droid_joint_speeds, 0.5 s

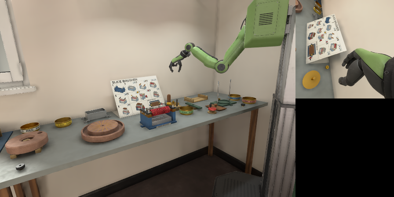R joints 28 5 100 -85 -19, 622 -211 304, 13 -27 -95, 97 23 7, 38, tips 14 20 124, 24 73 126, 6 74 126, -10 41 66. Torso joints 875. Base. Camera 139 1170 438, 47 -85 -25, -88 -47 -5

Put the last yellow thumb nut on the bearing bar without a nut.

[-0.02, 0.00, -0.01, 0.03, 0.00, 0.61, 0.000, 0.000, 0.000, 0.000, 0.000, 0.000, 0.000, 0.000, 0.000, 0.000, 0.000, 0.000, -0.093, 0.000, 0.000, 0.000]
